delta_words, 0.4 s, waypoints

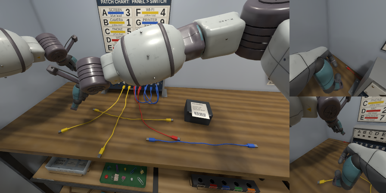R -300 315 414, -54 84 -7, -13 0 99, 14, tips 24 34 133, 26 83 135, 9 54 93. L -387 274 684, 33 83 45, 81 0 -58, 14, tips 24 -34 133, 26 -82 135, 9 -54 93. Base. Head -5 34. Camera 460, 0 56 83, 100 0 0

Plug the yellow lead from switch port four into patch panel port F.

R left 67 down 50 near 47 ccw 13 open 1t500499500i500501500m500500500 L right 0 open 1t500500499m500500500 B500500500 E500500
